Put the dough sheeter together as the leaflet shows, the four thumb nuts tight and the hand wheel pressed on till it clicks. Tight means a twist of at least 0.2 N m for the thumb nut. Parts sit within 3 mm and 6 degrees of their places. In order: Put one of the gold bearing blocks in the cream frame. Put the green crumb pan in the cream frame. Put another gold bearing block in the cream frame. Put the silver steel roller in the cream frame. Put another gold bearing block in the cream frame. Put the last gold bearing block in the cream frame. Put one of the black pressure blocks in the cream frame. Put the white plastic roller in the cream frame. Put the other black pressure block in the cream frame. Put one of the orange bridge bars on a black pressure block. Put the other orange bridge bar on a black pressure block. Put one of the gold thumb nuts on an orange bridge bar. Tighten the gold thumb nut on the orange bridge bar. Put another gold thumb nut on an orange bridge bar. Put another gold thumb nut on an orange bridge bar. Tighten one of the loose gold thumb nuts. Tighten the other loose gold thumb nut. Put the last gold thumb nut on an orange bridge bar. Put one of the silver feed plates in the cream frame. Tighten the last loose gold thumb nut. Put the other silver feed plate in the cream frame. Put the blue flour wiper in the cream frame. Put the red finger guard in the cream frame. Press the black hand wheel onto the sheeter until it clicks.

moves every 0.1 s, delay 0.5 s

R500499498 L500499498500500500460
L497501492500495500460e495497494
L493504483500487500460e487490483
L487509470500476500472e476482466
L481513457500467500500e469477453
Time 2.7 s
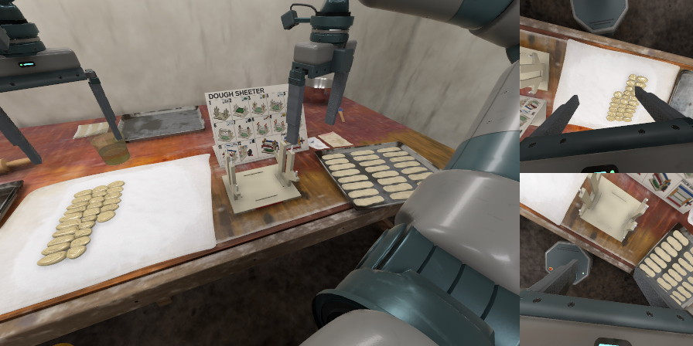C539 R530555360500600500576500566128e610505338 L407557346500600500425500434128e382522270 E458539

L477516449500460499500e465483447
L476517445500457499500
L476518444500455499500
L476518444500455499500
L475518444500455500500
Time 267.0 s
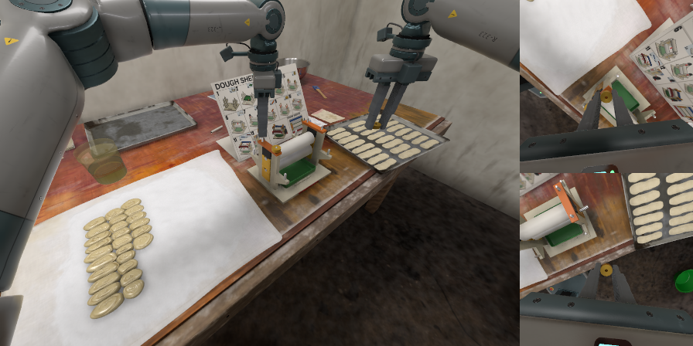C542 R580573379500600500600500508026e628528312 L502581386500600500496500600025e433513335 E500542

L500502498499499500500
L500504497
L499505497
L499505498
L499505499
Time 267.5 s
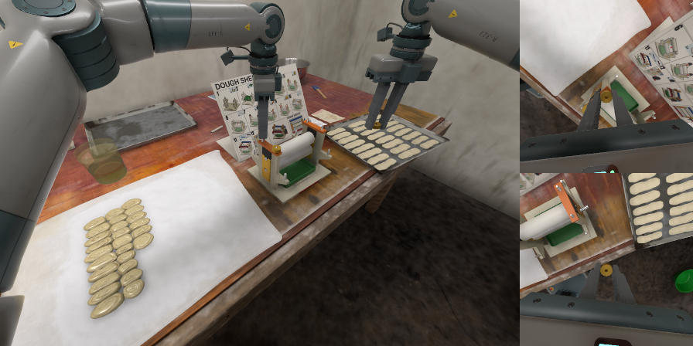C542 R580572379500600500600500508026e628528312 L502582386500600500496500600025e433514335 E500542

L499506499
L499506499
L499506498
L499506498
L499505498
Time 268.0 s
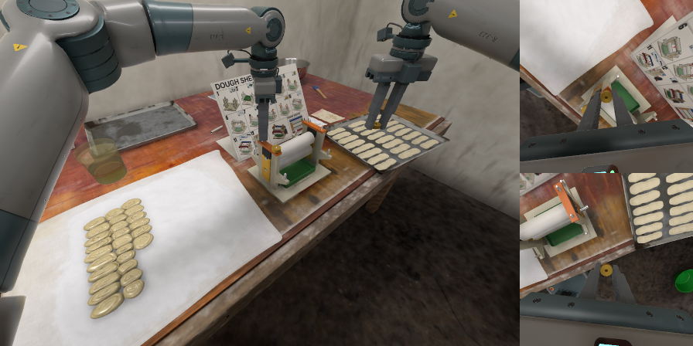C542 R580572379500600500600500508026e628528312 L502584386500600499495501600025e433515336 E500542

hold
hold
L499502499
L499503499500504500500
L499503499500524500500
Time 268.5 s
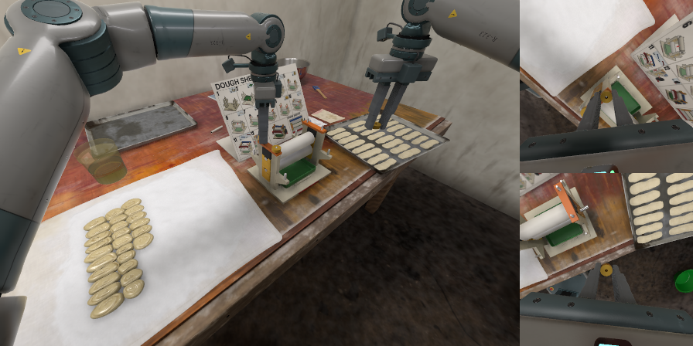C542 R580572379500600500600500509026e628528312 L502587386500600499495501600025e433516336 E500542

L499503499500546500500
L499503499500564500500
L499503499500571500500
L499503499500574499500
L499503499499574499500
L499503499499574499500
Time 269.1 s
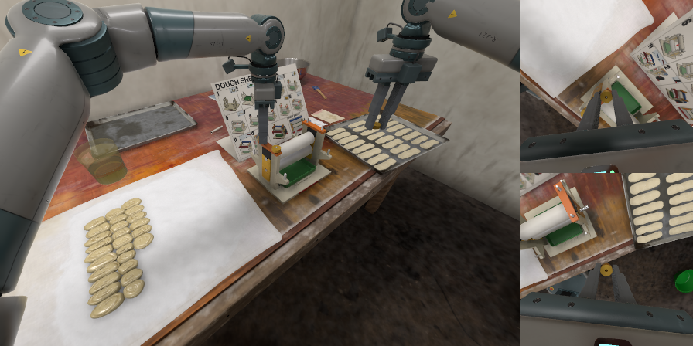C542 R580572379500600500600500508026e628528313 L502587386500600500501500600025e433517337 E500542

L499502499500574500500
L500502499500575499500
L500502499500575499500
L500502499500575499500
L500502499500574499500
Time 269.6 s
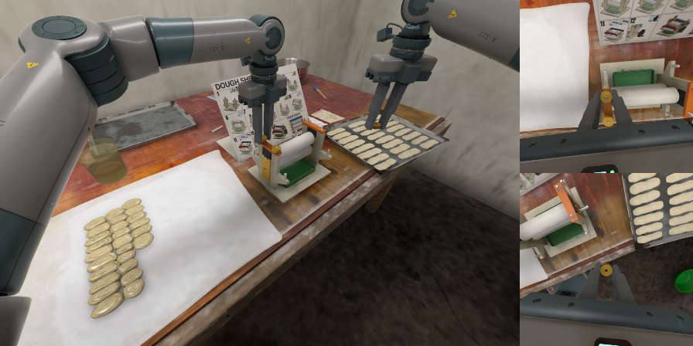C542 R580572379500600500600500509026e628528313 L502587386500600500582500557025e431522338 E500542

L500502499500574499500
L500502499500574499500
L500502499499575499500e502509502
L500502499499575500500
L500502499499575500500
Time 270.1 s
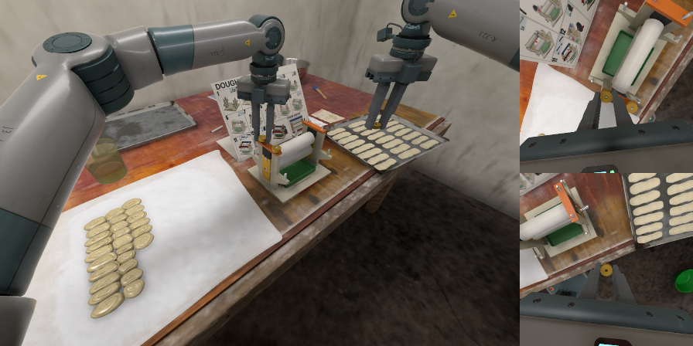C542 R580572379500600500600500509026e628528313 L502587386499600500591500458025e431526339 E500542

L500502499499574500500
L500502499499574499500
L500502499499574499500
L500502499500575499500
L500502499500575499500
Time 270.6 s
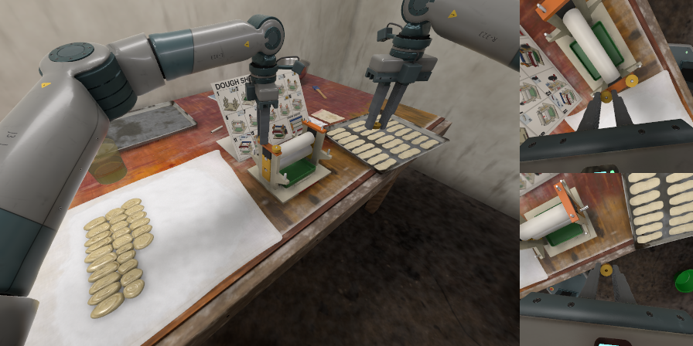C542 R580572379500600500600500508026e628528313 L502587386500600500509500400024e431529340 E500542

L500502499500575499500
L500502499500575499500
L500502499500575499500
L500502499500570499515
L500502499500550499510
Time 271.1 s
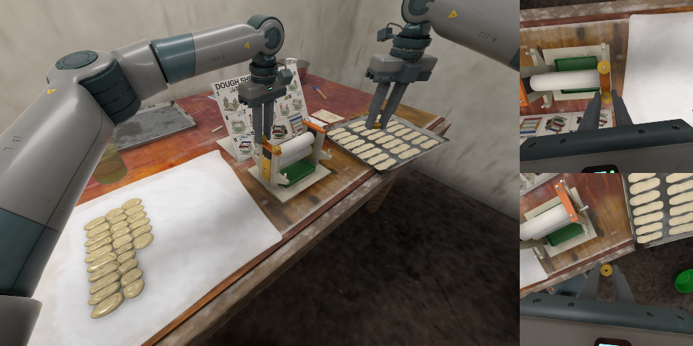C542 R580572379500600500600500508026e628528313 L502587386500600500418500442024e431532341 E500542

L499501499500522500500
L499499498500485500500
L499499498500455500500
L499499499500436500500
L499499499500429500500e502494499
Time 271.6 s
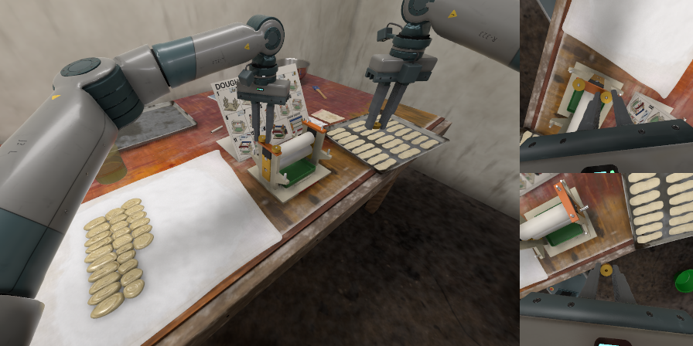C542 R580572379500600500600500509026e628528313 L502587386500600500409500542036e431535341 E500542

L499499499500427500500
L499499499500426500500
L498499499500426500500
L498499499500426500500
L499499499500426500500
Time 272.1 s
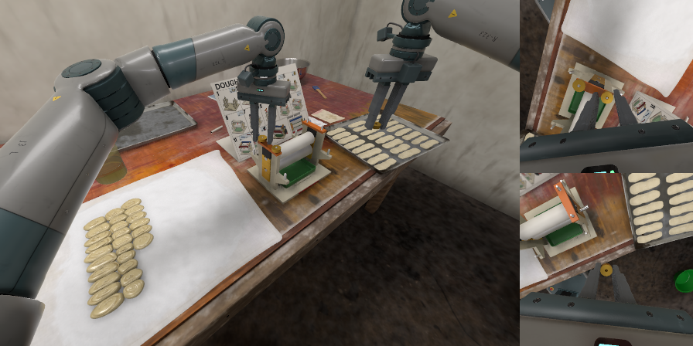C542 R580572379500600500600500509026e628528312 L502588386500600500403500526034e431535341 E500542

L499499499500426500500
L499499499500427500500
L499499498500427500500
L499499498500427500500
L499499498500426501500e503491498
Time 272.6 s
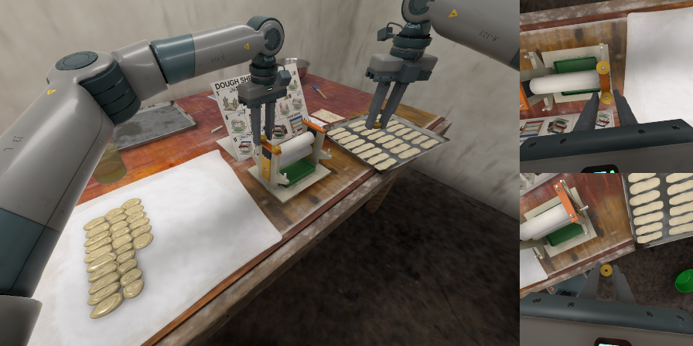C542 R580572379500600500600500508026e628528312 L502588386500600499429500429034e431532341 E500542

L499499499500426501500
L499499499500426501500
L499500499501426500500
L499499499501426500500
L499499499501426500500
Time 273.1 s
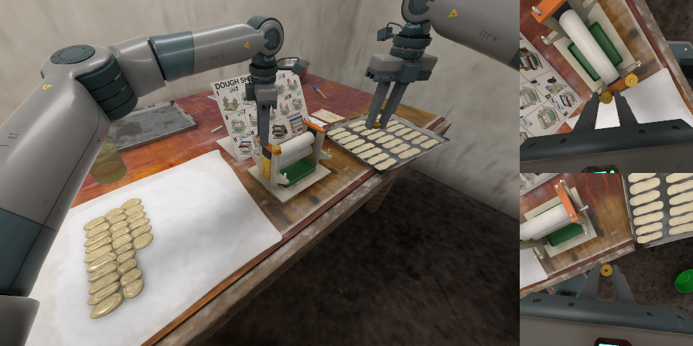C542 R580572379500600500600500509026e628528312 L502588386500600499525499403034e431530340 E500542

L499499499500426500500
L499499499500427500500
L499499499500427500500
L499499499500426500500
L499499498500426500500e506488497
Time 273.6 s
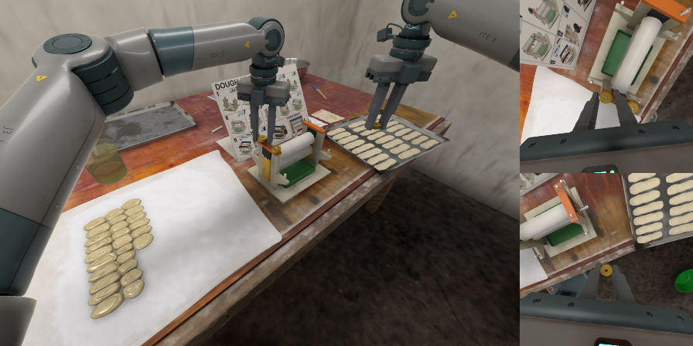C542 R580573379500600500600500508026e628528312 L502588386500600500597500474034e431526339 E500542

L499499499500426501500
L499499499500431500466
L500498499500451500500
hold
L511498497500492498500
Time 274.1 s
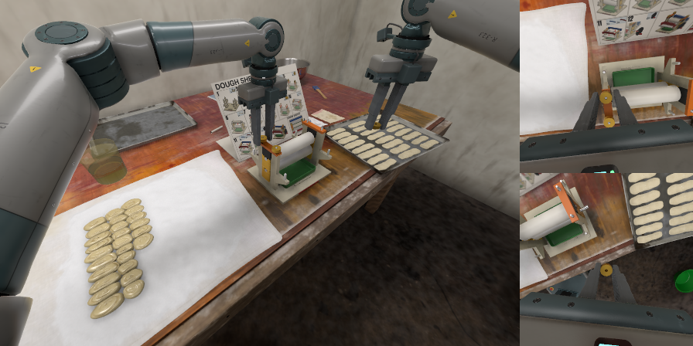C542 R580573379500600500600500508026e628528312 L502588386500600500571500570034e431522338 E500542

hold
hold
hold
hold
hold
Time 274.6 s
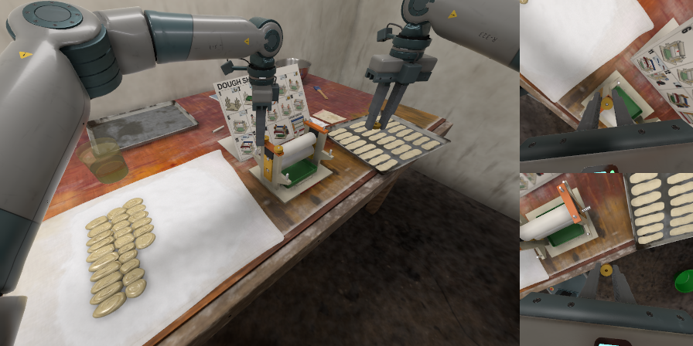C542 R580572379500600500600500509026e629528313 L500588386498600500495500600025e433517337 E500542

hold
hold
hold
hold
hold
hold
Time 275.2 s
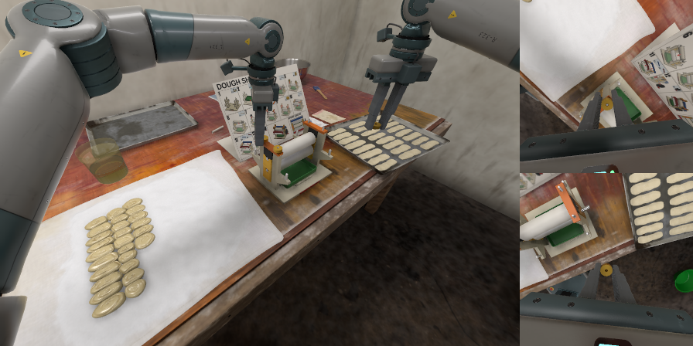C542 R580572379500600500600500508026e629528313 L500588386497600500493500600024e433517337 E500542

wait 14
L502499499500500500500
hold
hold
hold
L501499499500500500500 B500500500
hold
hold
hold
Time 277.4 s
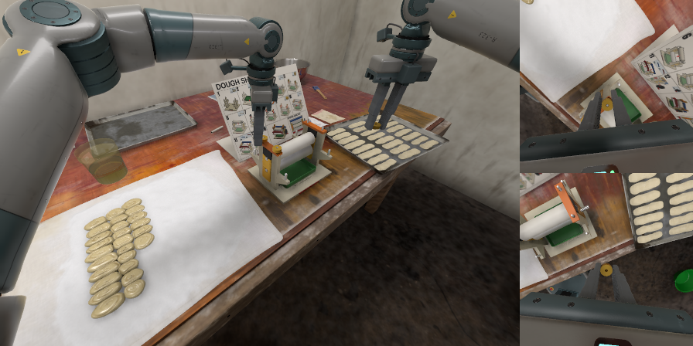C542 R580572379500600500600500508026e628528313 L498588386495600500493500600022e432516336 E500542

L500499499500500500500
hold
hold
hold
hold
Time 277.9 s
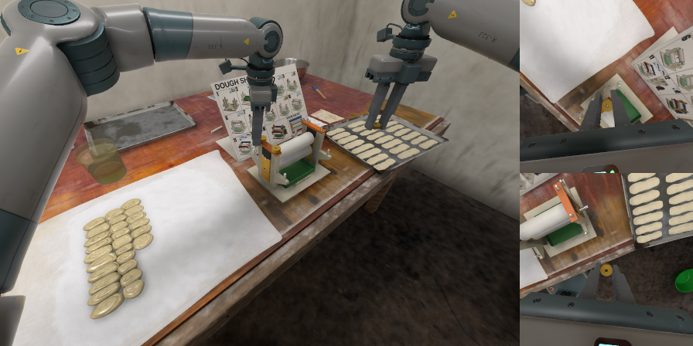C542 R580573379500600500600500509026e628528313 L497588386494600500493500600020e432516336 E500542

L502499499500501499516
hold
hold
hold
hold
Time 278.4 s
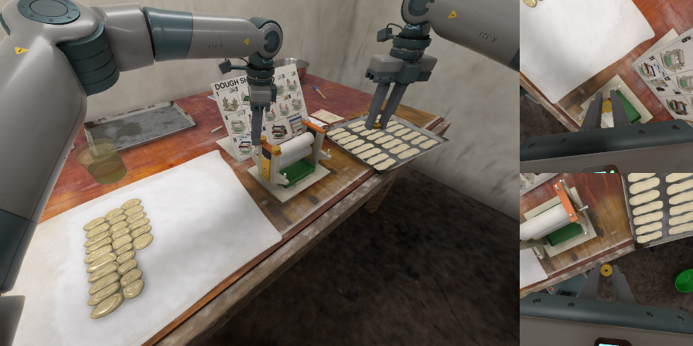C542 R580573379500600500600500509026e628528313 L497588386493600500492500600018e432516336 E500542

hold
L498499499
hold
hold
L511499500500500498500
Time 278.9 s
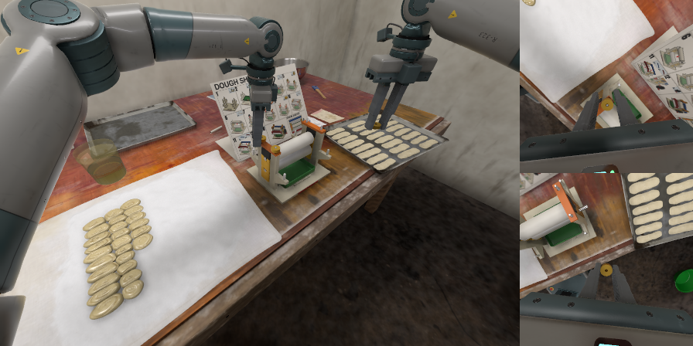C542 R580573379500600500600500508026e628528312 L497588385494600500493500600034e432516336 E500542

L523498500500500496500
L528498500500500495500
L525498501501500494500
L522498503
hold
hold
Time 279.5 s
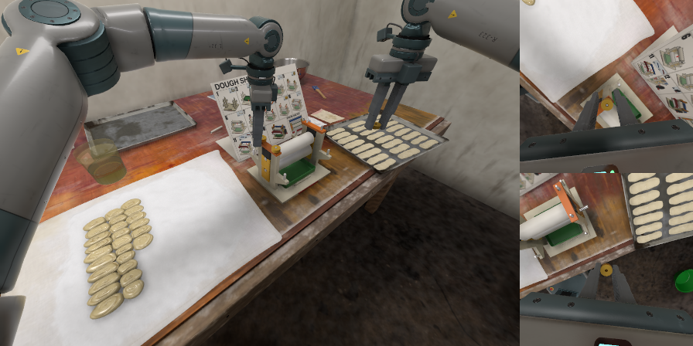C542 R580573379500600500600500509026e628528312 L499588386495600500493500600034e432516336 E500542

L498498498
hold
hold
L495499499
L491499498
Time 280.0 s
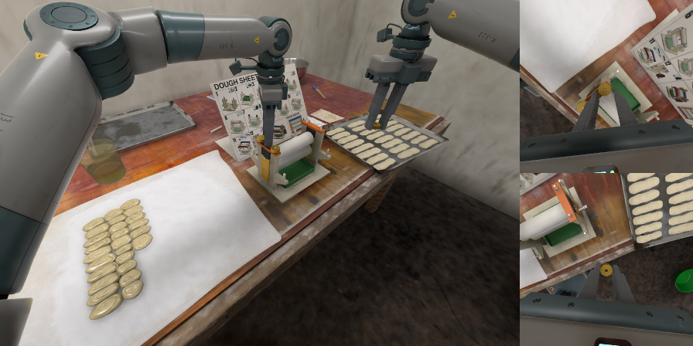C542 R580573379499600500600501508026e627528312 L506588386499600500493500600034e436517336 E500542

L487498497
L486498497
L489498497
hold
hold
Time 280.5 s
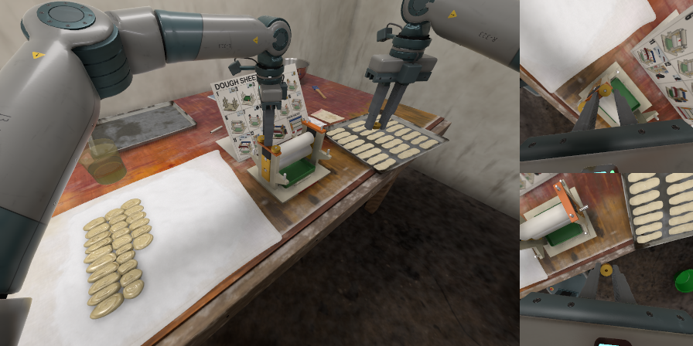C542 R580573379500600500600500509026e628528312 L505588386500600500493500600034e436517337 E500542

hold
hold
hold
L499500499
L500500500500500499465
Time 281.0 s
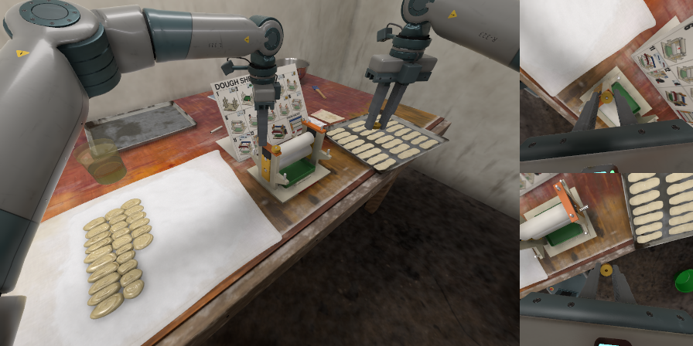C542 R580573379500600500600500509026e628528312 L502587386500600500493500600034e432517336 E500542

hold
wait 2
L500500499500503500500
L500500499500523500500
L500500499501546500500
L500500499501564500500
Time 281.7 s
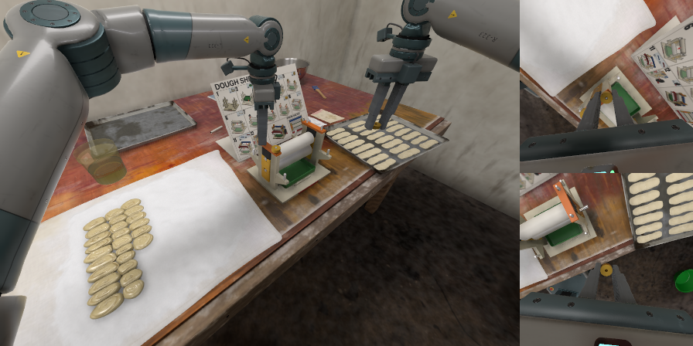C542 R580573379500600500600500508026e628528312 L502588386500600500493500600026e431517336 E500542

L500500499501571500500
L500500499500573500500
L500500498500574500500
L500500498500575500500
L500500498500575500500
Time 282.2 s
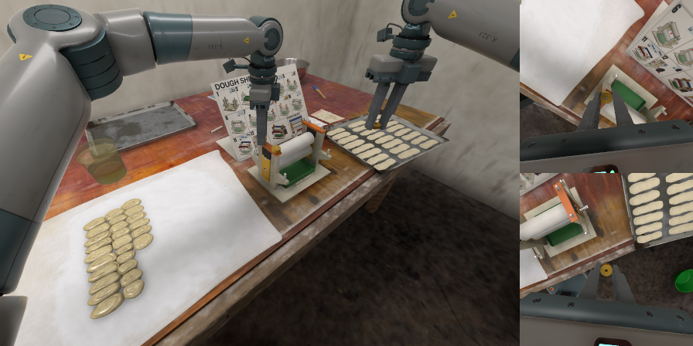C542 R580573379500600500600500509026e628528312 L502588386500600500522500598026e431518337 E500542

L500500498500575500500
L499500498500574500500
L499499498500574500500
L499499498500574500500
L499499498500575500500
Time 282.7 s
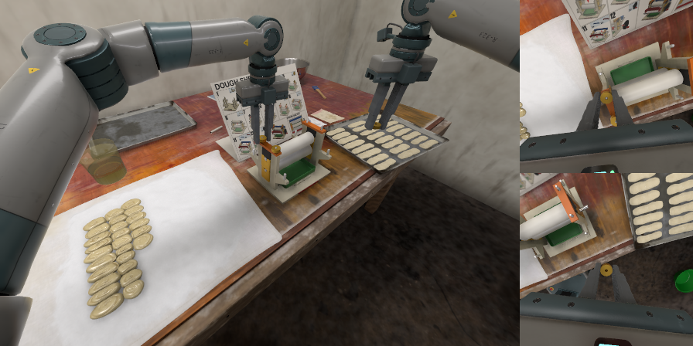C542 R580573379500600500600500508026e628528312 L502588386500600500595500531026e430523338 E500542

L499499498500574500500
L499499498501574500500e502507502
L498499498501574500500
L498499499501574500500
L498499499501574500500
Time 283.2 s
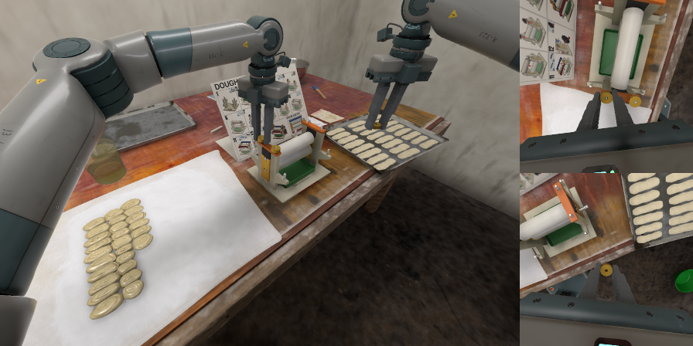C542 R580573379500600500600500508026e628528312 L502588386500600500575500433026e430527339 E500542

L498499499501574501500
L498499499501574500500
L498499499501574500500
L498499499500573500500
L499499500501573500500
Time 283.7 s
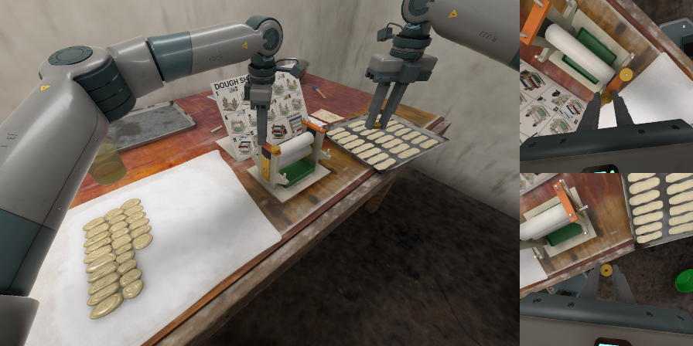C542 R579572379500600500600500508026e628528312 L502588386501600500479500402026e430530340 E500542

L499499500501573500500
L499499500501574500500
L499499500501570500515
L499499500501549500508
L499499499500522500500
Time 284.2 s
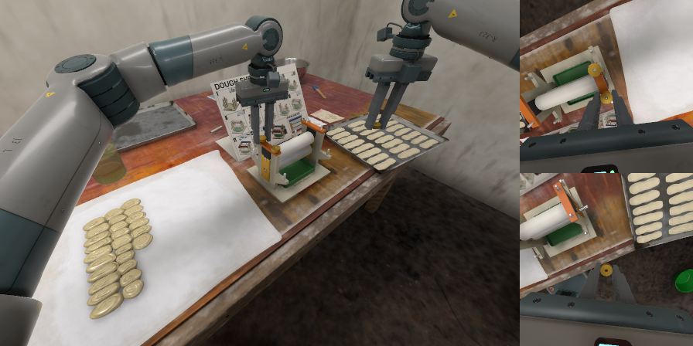C542 R579572379500600500600500508026e628528312 L502588386500600500405500469026e430533341 E500542

L499499498500485500500
L500499498500455500500
L500499499500436500500e503493499
L499499499500429500500
L499499499500427500500
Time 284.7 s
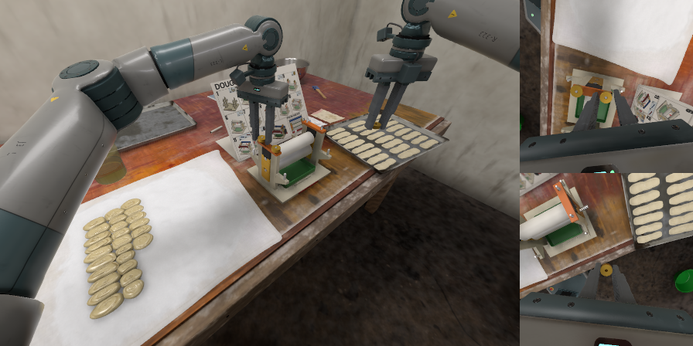C542 R580572379500600500600500509026e628528312 L502588386500600500418500557034e430535341 E500542

L499499498500426499500
L499499499500426499500
L499499499500426499500
L499499499500426500500
L499499498500426500500
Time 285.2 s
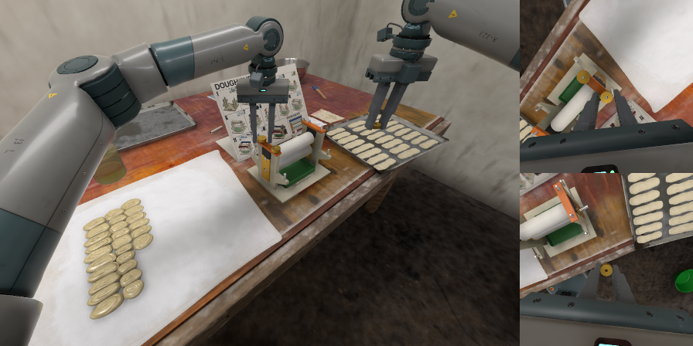C542 R580573379500600500600500509026e628528312 L502588386500600500400500493034e430534341 E500542

L499499498500427500500
L499498499500427499500
L499498499500427499500
L499499499500426499500
L498499499500426500500
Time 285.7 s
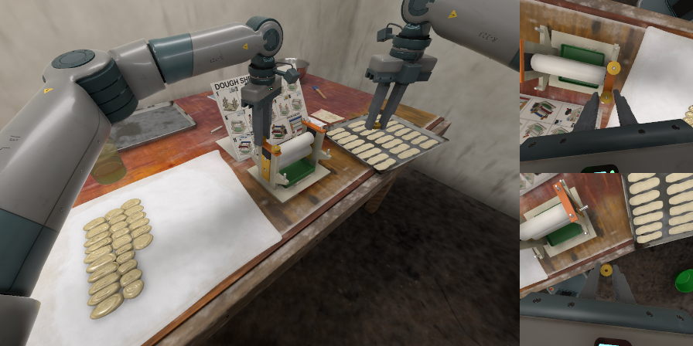C542 R580573379500600500600500508026e628528312 L502588386500600500457500410034e430531340 E500542

L499499499500426500500
L499499499500426500500e504491498
L499499498500426500500
L499499498500426500500
L499499498500427499500
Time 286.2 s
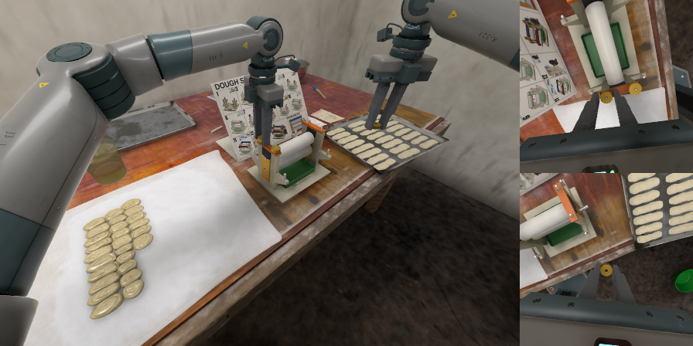C542 R580573379500600500600500508026e628528312 L502588386500600500556500417034e430529340 E500542

L499499499500427500500
L499499499500426500500
L499499499500426500500
L499498499500426500500
L499499499500426500500
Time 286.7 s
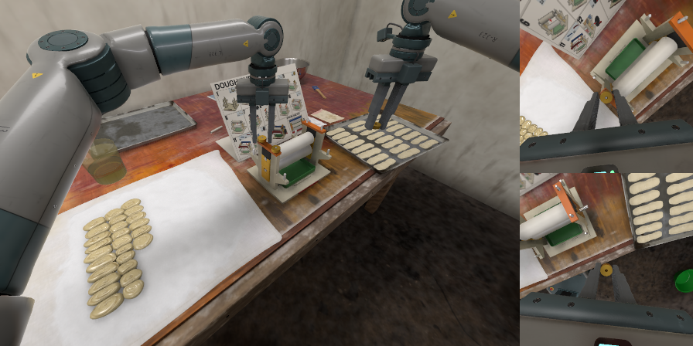C542 R580573379500600500600500508026e628528312 L502588386500600500600500507034e430525339 E500542

L499499499500431499466e504488496
L499499499500451500500
L499498499500475500500
L499498499
hold
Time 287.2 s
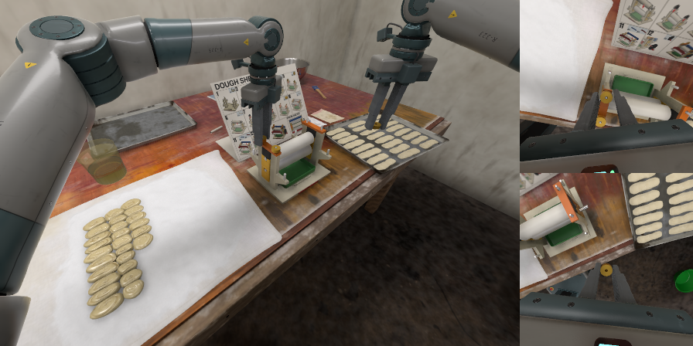C542 R580573379500600500600500509026e628528312 L502588386500600500544500590034e431521338 E500542

hold
hold
hold
L499498499500523500500
L499498499500547500500
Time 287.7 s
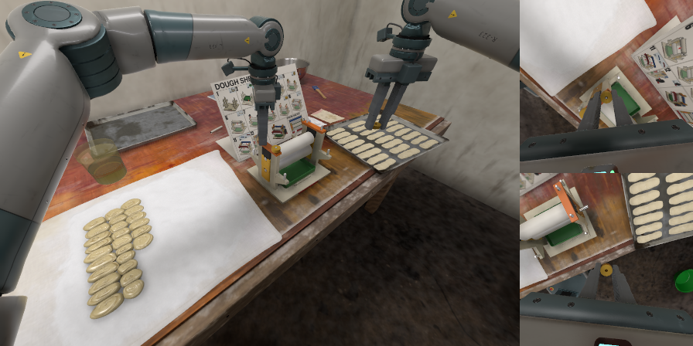C542 R580573379500600500600500509026e628528312 L502588386500600500492500600024e432517336 E500542

L499498499500566500500
L499498499500572500500
L499498499500573500500
L499498499501574500500
L499498499501574500500
L499498499500574500500
L499498499500574500500
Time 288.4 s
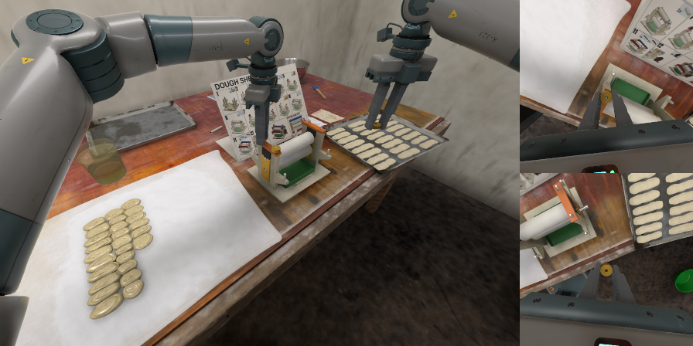C542 R580573379500600500600500509026e628528312 L502588386500600500541500591024e431519337 E500542

L499498499501573500500
L499498499501573500500
L499498499501574500500
L499498499500574500500
L499498499500574500500
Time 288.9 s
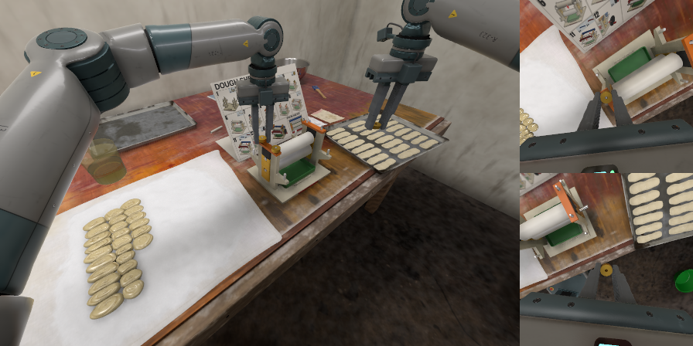C542 R580573379500600500600500509026e628528312 L502588386500600500599500510024e430524339 E500542

L499498499501574500500
L499498499501574500500
L499498499501574500500
L499498499501574500500
L499498499501574500500e502504501
